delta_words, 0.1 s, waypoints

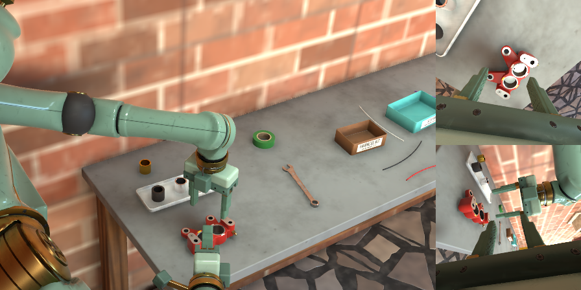R 31 944 953, 1 5 100, -1 -100 5, 42. L 36 985 1104, 1 100 2, 86 0 -51, 68. Camera 1071, 3 59 80, 100 -6 0

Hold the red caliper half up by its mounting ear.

R down 4 near 1 tipaway 3 cw 1 tipleft 1 L right 8 down 17 near 21 cw 20
